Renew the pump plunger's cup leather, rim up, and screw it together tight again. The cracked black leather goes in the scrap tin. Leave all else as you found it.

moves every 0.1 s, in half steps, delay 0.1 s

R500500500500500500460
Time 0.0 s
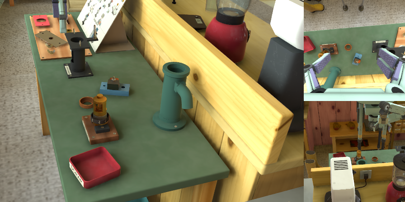C533 R437609518500600500471500596120e374592566

R503502495500502500460
R508506488500502500460
R520514476500506502460
R532522462500510502460
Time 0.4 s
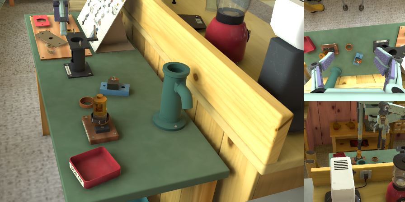C533 R439611516500600500473500596097e376592565

R546530447500512500460
R554536436500516498468e561496479
R559538431500518498500e568494472
R560540427500518500500e573498467
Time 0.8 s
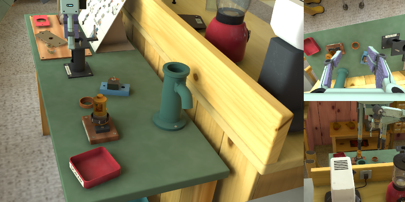C533 R450618503500600500484499599061e389591561

R562540426500516500500e575502465
R561540429498516498500e573506463
R561540429498518498500e585526465
R561540431500516498500e591540462
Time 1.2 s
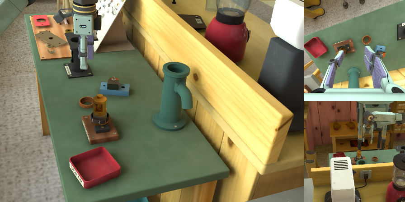C533 R462626488499600500497500600056e406593553

R556544436500514498500
R544544448500514498500
R529538467498512498500
R515530483498510498500
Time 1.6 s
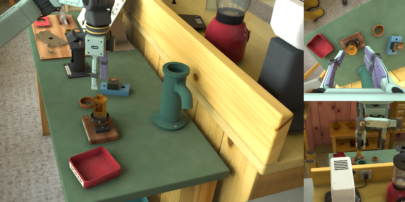C533 R472635477499600500507500600056e419598546

R505518495
hold
R500500500
hold
hold
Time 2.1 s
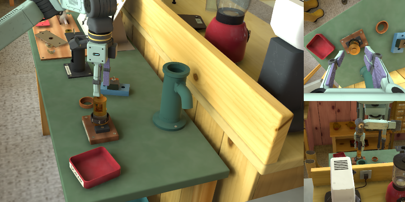C533 R472637476500600500509500600056e420600546

R500506500
R500514500
R500530500
R500544500
R502554500
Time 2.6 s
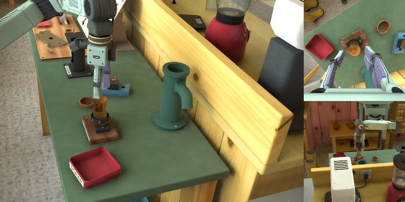C533 R472642476500600500509500600056e421603547

R502556500
R500548500
R498534500500502500490
R500518500
